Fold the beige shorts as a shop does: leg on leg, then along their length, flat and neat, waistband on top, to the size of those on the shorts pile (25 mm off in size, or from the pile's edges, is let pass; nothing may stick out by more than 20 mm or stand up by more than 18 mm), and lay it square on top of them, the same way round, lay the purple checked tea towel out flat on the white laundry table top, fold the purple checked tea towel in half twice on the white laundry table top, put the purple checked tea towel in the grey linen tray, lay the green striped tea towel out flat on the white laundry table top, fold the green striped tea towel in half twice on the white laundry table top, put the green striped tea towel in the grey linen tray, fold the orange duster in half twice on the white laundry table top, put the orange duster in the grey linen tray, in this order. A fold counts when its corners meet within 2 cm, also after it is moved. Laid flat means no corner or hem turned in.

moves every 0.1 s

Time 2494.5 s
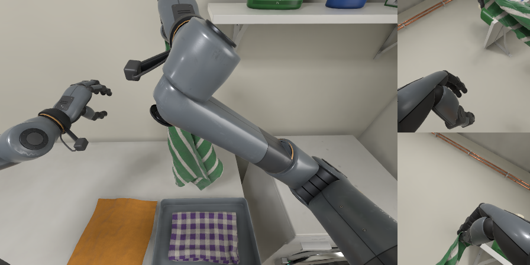C543 R484527356481557580487418556000t514543624i524550625m506553626r487547621e562582299 L428575364516564575487577437047t517485624i526422625m506421625r485422621e376539239 E507543

hold
hold
hold
hold
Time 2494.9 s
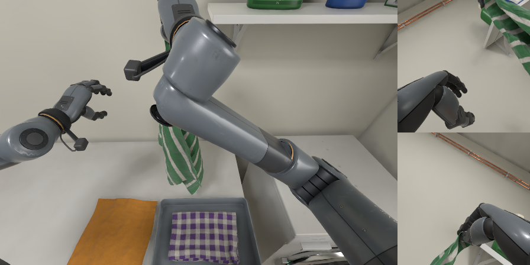C543 R484527356481557580487418556000t514543624i524550625m506553626r487547621e562582299 L428575364516564575487577437047t517485624i526422625m506421625r485422621e376539239 E507543

hold
hold
hold
hold
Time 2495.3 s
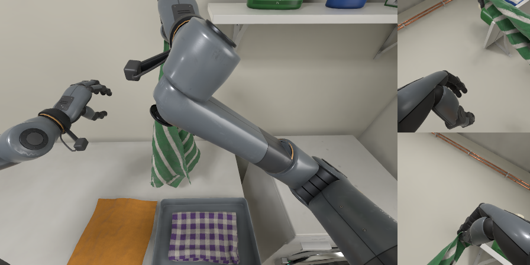C543 R484527356481557580487418556000t514543624i524550625m506553626r487547621e562582299 L428575364516564575487577437047t517485624i526422625m506421625r485422621e376539239 E507543

hold
hold
hold
hold
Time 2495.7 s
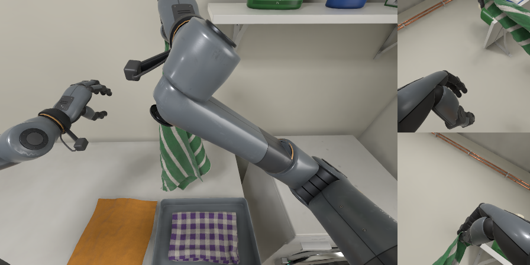C543 R484527356481557580487418556000t514543624i524550625m506553626r487547621e562582299 L428575364516564575487577437047t517485624i526422625m506421625r485422621e376539239 E507543

hold
hold
hold
hold
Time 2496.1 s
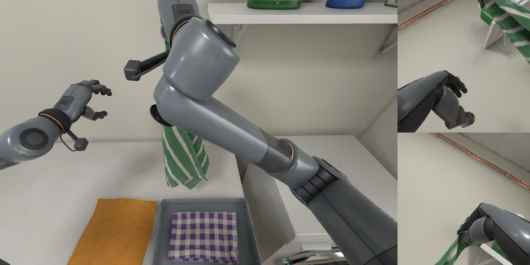C543 R484527356481557580487418556000t514543624i524550625m506553626r487547621e562582299 L428575364516564575487577437047t517485624i526422625m506421625r485422621e376539239 E507543

hold
hold
hold
hold
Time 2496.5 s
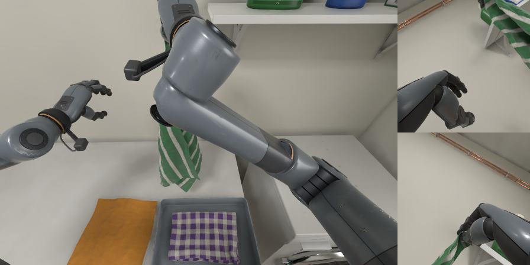C543 R484527356481557580487418556000t514543624i524550625m506553626r487547621e562582299 L428575364516564575487577437047t517485624i526422625m506421625r485422621e376539239 E507543

hold
hold
hold
hold
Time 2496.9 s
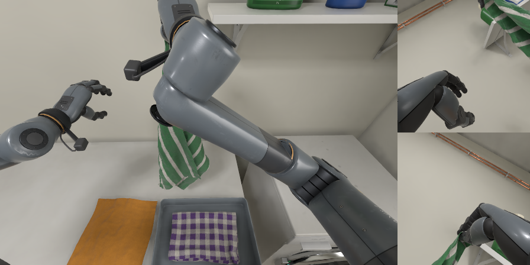C543 R484527356481557580487418556000t514543624i524550625m506553626r487547621e562582299 L428575364516564575487577437047t517485624i526422625m506421625r485422621e376539239 E507543

hold
hold
hold
hold
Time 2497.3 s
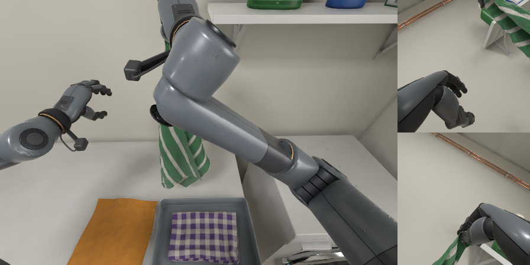C543 R484527356481557580487418556000t514543624i524550625m506553626r487547621e562582299 L428575364516564575487577437047t517485624i526422625m506421625r485422621e376539239 E507543

hold
hold
hold
hold
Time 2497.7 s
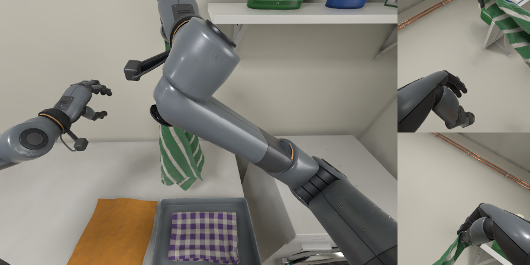C543 R484527356481557580487418556000t514543624i524550625m506553626r487547621e562582299 L428575364516564575487577437047t517485624i526422625m506421625r485422621e376539239 E507543

hold
hold
hold
hold
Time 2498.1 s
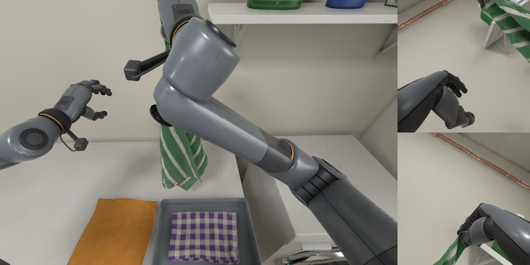C543 R484527356481557580487418556000t514543624i524550625m506553626r487547621e562582299 L428575364516564575487577437047t517485624i526422625m506421625r485422621e376539239 E507543

hold
hold
hold
hold
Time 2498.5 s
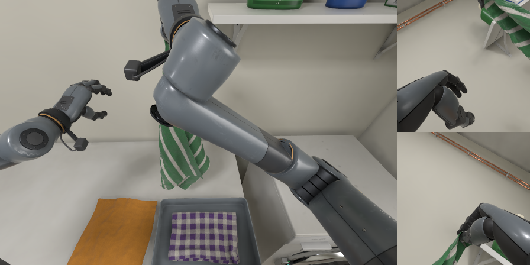C543 R484527356481557580487418556000t514543624i524550625m506553626r487547621e562582299 L428575364516564575487577437047t517485624i526422625m506421625r485422621e376539239 E507543

hold
hold
hold
hold
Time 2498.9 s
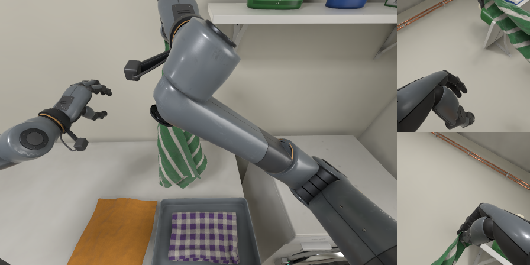C543 R484527356481557580487418556000t514543624i524550625m506553626r487547621e562582299 L428575364516564575487577437047t517485624i526422625m506421625r485422621e376539239 E507543

hold
hold
hold
hold
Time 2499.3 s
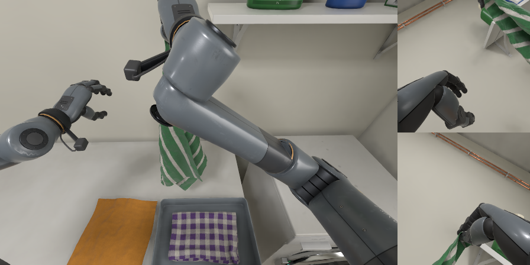C543 R484527356481557580487418556000t514543624i524550625m506553626r487547621e562582299 L428575364516564575487577437047t517485624i526422625m506421625r485422621e376539239 E507543

hold
hold
hold
hold
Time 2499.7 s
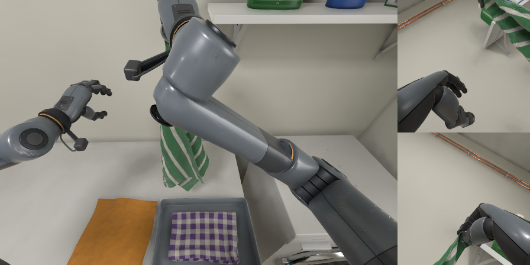C543 R484527356481557580487418556000t514543624i524550625m506553626r487547621e562582299 L428575364516564575487577437047t517485624i526422625m506421625r485422621e376539239 E507543

hold
hold
hold
hold
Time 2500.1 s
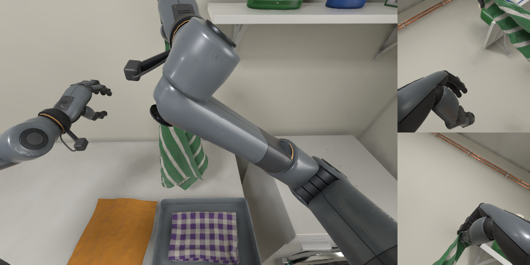C543 R484527356481557580487418556000t514543624i524550625m506553626r487547621e562582299 L428575364516564575487577437047t517485624i526422625m506421625r485422621e376539239 E507543

hold
hold
hold
hold
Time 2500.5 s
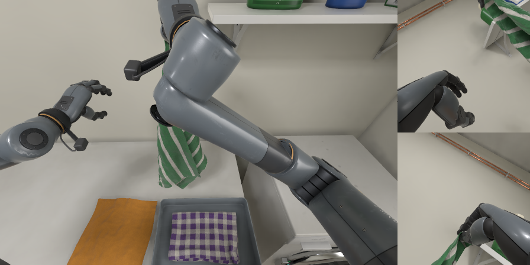C543 R484527356481557580487418556000t514543624i524550625m506553626r487547621e562582299 L428575364516564575487577437047t517485624i526422625m506421625r485422621e376539239 E507543

hold
hold
hold
hold
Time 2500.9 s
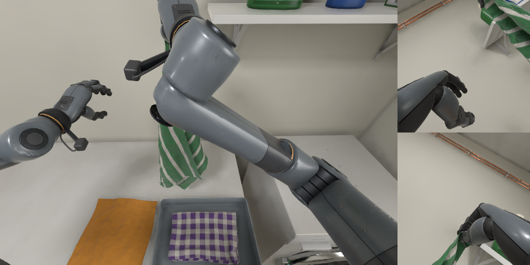C543 R484527356481557580487418556000t514543624i524550625m506553626r487547621e562582299 L428575364516564575487577437047t517485624i526422625m506421625r485422621e376539239 E507543

hold
hold
hold
hold
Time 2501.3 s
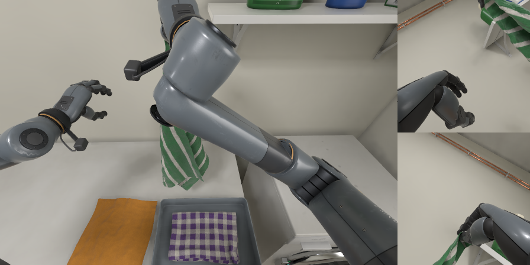C543 R484527356481557580487418556000t514543624i524550625m506553626r487547621e562582299 L428575364516564575487577437047t517485624i526422625m506421625r485422621e376539239 E507543

hold
hold
hold
hold
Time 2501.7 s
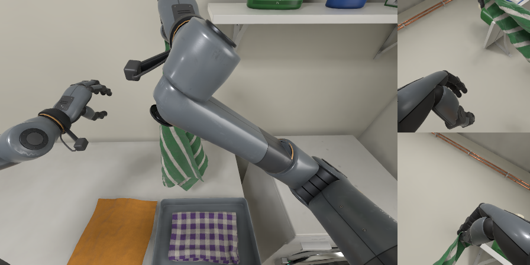C543 R484527356481557580487418556000t514543624i524550625m506553626r487547621e562582299 L428575364516564575487577437047t517485624i526422625m506421625r485422621e376539239 E507543

hold
hold
hold
hold
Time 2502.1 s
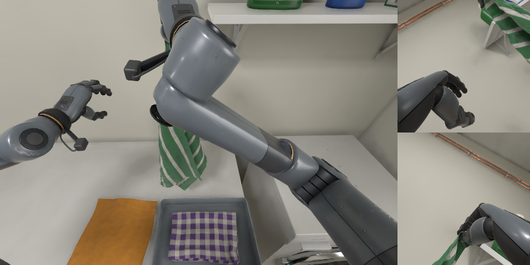C543 R484527356481557580487418556000t514543624i524550625m506553626r487547621e562582299 L428575364516564575487577437047t517485624i526422625m506421625r485422621e376539239 E507543

hold
hold
hold
hold
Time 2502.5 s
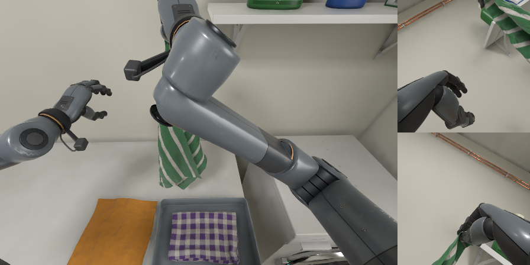C543 R484527356481557580487418556000t514543624i524550625m506553626r487547621e562582299 L428575364516564575487577437047t517485624i526422625m506421625r485422621e376539239 E507543

hold
hold
hold
hold
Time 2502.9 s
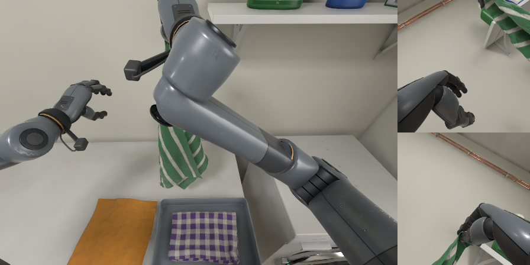C543 R484527356481557580487418556000t514543624i524550625m506553626r487547621e562582299 L428575364516564575487577437047t517485624i526422625m506421625r485422621e376539239 E507543

hold
hold
hold
hold
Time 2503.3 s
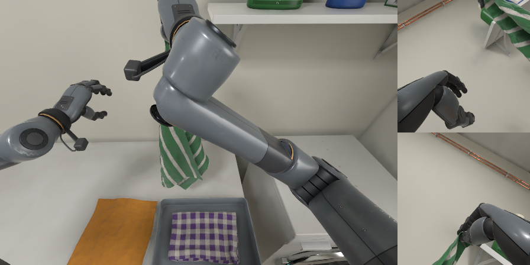C543 R484527356481557580487418556000t514543624i524550625m506553626r487547621e562582299 L428575364516564575487577437047t517485624i526422625m506421625r485422621e376539239 E507543

hold
hold
hold
hold
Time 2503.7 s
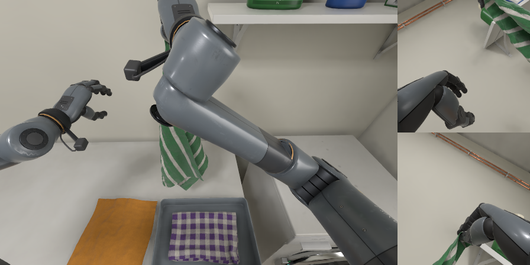C543 R484527356481557580487418556000t514543624i524550625m506553626r487547621e562582299 L428575364516564575487577437047t517485624i526422625m506421625r485422621e376539239 E507543

hold
hold
hold
hold
hold
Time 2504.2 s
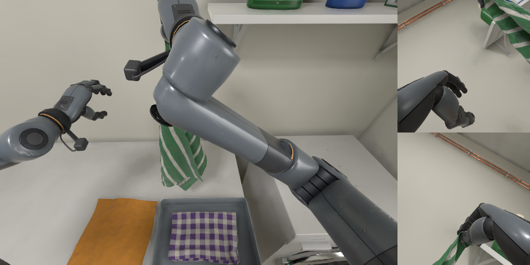C543 R484527356481557580487418556000t514543624i524550625m506553626r487547621e562582299 L428575364516564575487577437047t517485624i526422625m506421625r485422621e376539239 E507543

hold
hold
hold
hold
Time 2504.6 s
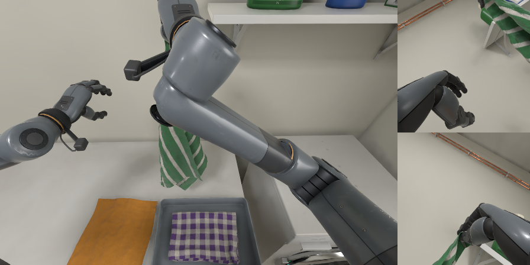C543 R484527356481557580487418556000t514543624i524550625m506553626r487547621e562582299 L428575364516564575487577437047t517485624i526422625m506421625r485422621e376539239 E507543

hold
hold
hold
hold
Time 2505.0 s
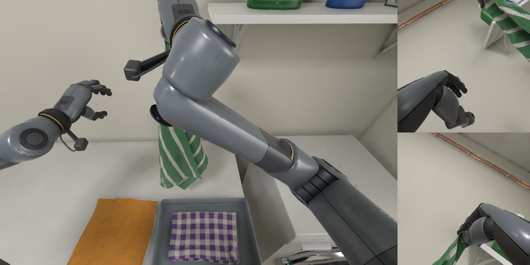C543 R484527356481557580487418556000t514543624i524550625m506553626r487547621e562582299 L428575364516564575487577437047t517485624i526422625m506421625r485422621e376539239 E507543

hold
hold
hold
Re505495502
Re518480506
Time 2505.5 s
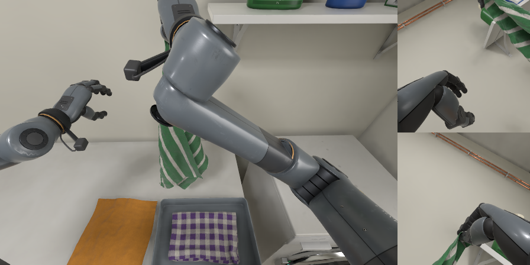C543 R484527356481557580487418556000t514543624i524550625m506553626r487547621e563581299 L428575364516564575487577437047t517485624i526422625m506421625r485422621e376539239 E507543

R500499499e528467508
R501499499e531462506
Re528460503
Re525456501
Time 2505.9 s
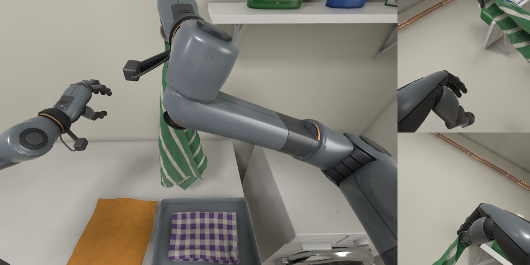C543 R484527356481557580488418556000t514543624i524550625m506553626r487547621e575565302 L428575364516564575487577437047t517485624i526422625m506421625r485422621e376539239 E507543

Re524454498
Re520456495
Re515457493
Re513454490
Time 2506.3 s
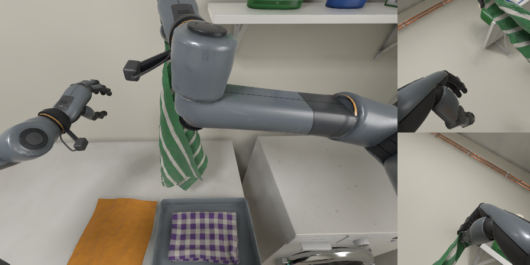C543 R484527356481557580488418555000t514543624i524550625m506553626r487547621e584546300 L428575364516564575487577437047t517485624i526422625m506421625r485422621e376539239 E507543

Re510454488
Re506457487
R500499499e503459486
Re501459484
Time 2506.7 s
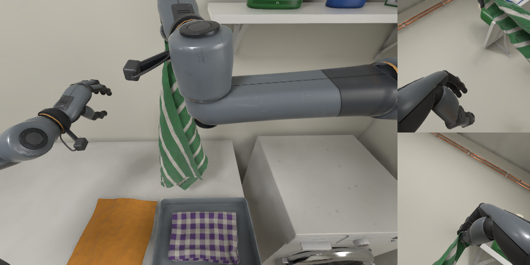C543 R484527356481557580487418555000t514543624i524550625m506553626r487547621e587526294 L428575364516564575487577437047t517485624i526422625m506421625r485422621e376539239 E507543

Re498461483
Re496462481
Re493463480
Re491465479
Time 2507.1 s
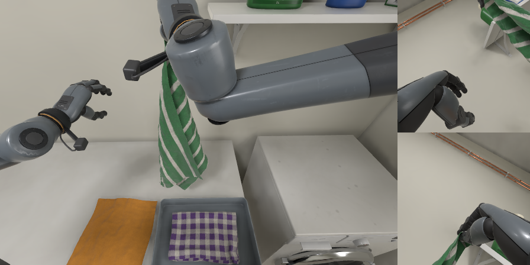C543 R484527356481557580487418555000t514543624i524550625m506553626r487547621e586510286 L428575364516564575487577437047t517485624i526422625m506421625r485422621e376539239 E507543

R500499499499501500500e490470482
R501499498499503500500e491481489
R501499498498506500500
R502499498498508500500
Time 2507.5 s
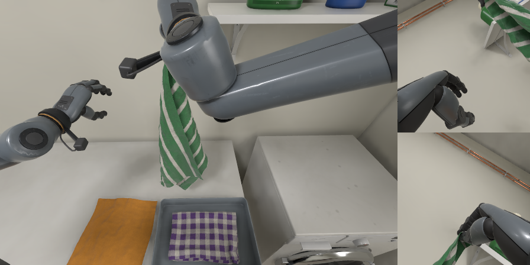C543 R485526356485558580490419557000t514543624i524550625m506553626r487547621e582501281 L428575364516564575487577437047t517485624i526422625m506421625r485422621e376539239 E507543

R503497497498510500500
R503497496497511500500
R502497495497511500500
R503497495498511500500
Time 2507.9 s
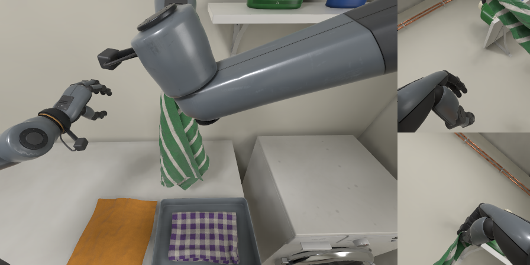C543 R487525354497561579500421561000t514543624i524550625m506553626r487547621e576498281 L428575364516564575487577437047t517485624i526422625m506421625r485422621e376539239 E507543

R503497496498511500500e484492498
R503497497498511500500e483492498
R503498497498511500500
R503498497497511500500e484493498
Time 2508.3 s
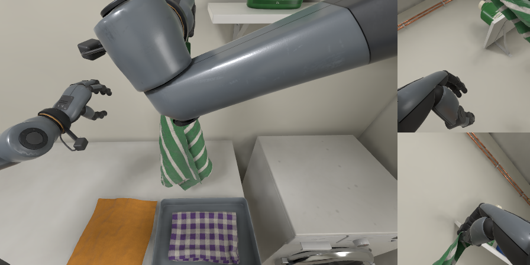C543 R489524353510563577510423562000t514543624i524550625m506553626r487547621e570495281 L428575364516564575487577437047t517485624i526422625m506421625r485422621e376539239 E507543

R503498497497511499500e482491495
R503496496498511500500
R503497496498511500500
R504497497498511500500
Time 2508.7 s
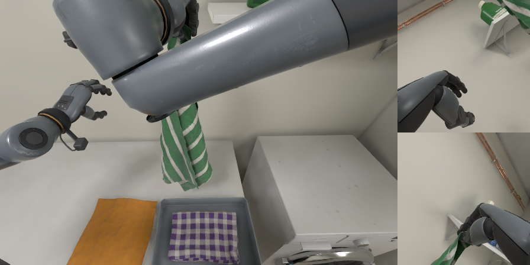C543 R490523351523566572520425563000t514543624i524550625m506553626r487547621e563493280 L428575364516564575487577437047t517485624i526422625m506421625r485422621e376539239 E507543

R504497497498511500500
R504498497498511501500e484496497
R503498497498511501500e482492492
R503497497498511501500e481490488
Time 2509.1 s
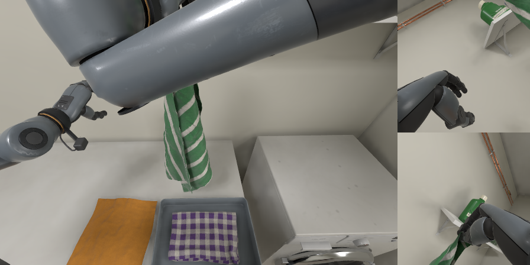C543 R492522350533568565531427561000t514543624i524550625m506553626r487547621e556491278 L428575364516564575487577437047t517485624i526422625m506421625r485422621e376539239 E507543

R503497496498511501500e481490487
R504497496498511501500e481491487
R504497497498511502500e481492487
R504497497498511502500e482494489 L501500500
